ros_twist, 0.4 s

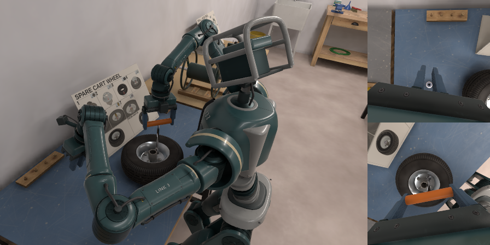R 319 20 210, 1 0 -100, -66 -75 -1, 100. L 445 335 192, 32 9 -94, -16 -98 -14, 17. Base. Camera -83 836 844, 29 -78 -56, -91 -40 10

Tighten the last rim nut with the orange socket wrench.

right_twist: {linear: {x: 0.000, y: 0.000, z: 0.000}, angular: {x: -0.01, y: 0.02, z: -0.01}}
right_gripper: {position: 0.110}
left_twist: {linear: {x: 0.000, y: 0.000, z: 0.000}, angular: {x: 0.00, y: 0.00, z: 0.00}}
left_gripper: {position: 0.017}
cmd_vel: {linear: {x: 0.000, y: 0.000}, angular: {z: 0.000}}
